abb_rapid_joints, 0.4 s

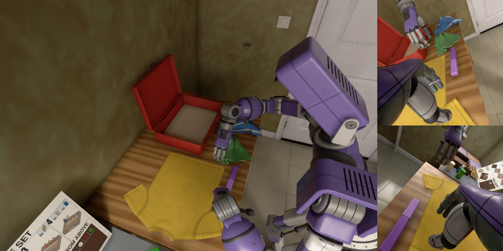R joints 60 50 -44 112 85 -74 -38, 414 -125 149, -1 0 -100, 10 99 0, 45, tips 15 17 124, 21 77 125, 4 77 126, -12 77 122. L joints 30 42 -12 132 69 -87 -26, 347 143 151, -1 0 -100, -33 94 0, 45, tips 15 -17 124, 21 -77 125, 4 -77 126, -12 -77 122. Torso joints 463. Base. Camera 294 601 1009, 28 -68 -67, -94 -35 -3
T_ROB_R: MoveAbsJ [60.4,49.5,-43.5,112.2,85.1,-74.1,-38.3], vmax, fine, tool0;
T_ROB_R: g_MoveTo 45.5;
T_ROB_R: Set_thumb [14.9,16.5,124.1];
T_ROB_R: Set_index [21.0,76.7,125.4];
T_ROB_R: Set_middle [4.0,77.3,125.8];
T_ROB_R: Set_ring [-12.4,77.5,121.8];
T_ROB_L: MoveAbsJ [30.3,42.2,-12.3,131.9,69.2,-86.8,-25.8], vmax, fine, tool0;
T_ROB_L: g_MoveTo 45.4;
T_ROB_L: Set_thumb [15.0,-16.5,124.1];
T_ROB_L: Set_index [21.0,-76.7,125.4];
T_ROB_L: Set_middle [4.1,-77.2,125.8];
T_ROB_L: Set_ring [-12.4,-77.3,121.7];
Set_torso [463.3];
Set_base [0.0,0.0,0.0];

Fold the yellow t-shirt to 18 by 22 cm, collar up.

T_ROB_R: MoveAbsJ [61.4,49.3,-39.7,115.2,83.7,-75.9,-37.0], vmax, fine, tool0;
T_ROB_R: g_MoveTo 45.6;
T_ROB_R: Set_thumb [15.1,16.3,124.0];
T_ROB_R: Set_index [21.0,77.2,125.1];
T_ROB_R: Set_middle [4.0,77.2,125.9];
T_ROB_R: Set_ring [-12.5,77.3,121.7];
T_ROB_L: MoveAbsJ [34.2,47.6,-14.7,134.6,70.6,-81.7,-23.1], vmax, fine, tool0;
T_ROB_L: g_MoveTo 45.6;
T_ROB_L: Set_thumb [15.2,-16.3,124.1];
T_ROB_L: Set_index [21.0,-77.2,125.1];
T_ROB_L: Set_middle [4.1,-77.1,125.8];
T_ROB_L: Set_ring [-12.5,-77.2,121.6];
Set_torso [421.4];
